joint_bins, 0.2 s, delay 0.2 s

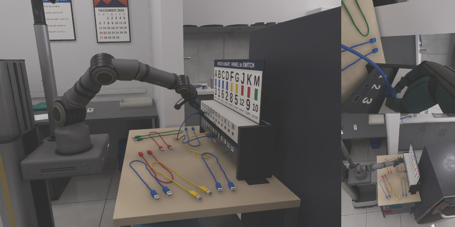R joints 43 47 60 86 9 30 -114, 624 95 148, 63 5 -78, 2 100 8, 3, tips 13 29 104, 13 50 105, 6 38 52. Torso joints 482. Base. Camera 352 -933 394, 12 97 -23, 99 -13 -3

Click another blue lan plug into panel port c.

124 130 125 120 124 136 126 0 128 128 128 128 128 128 128 128 128 128 128 128 128
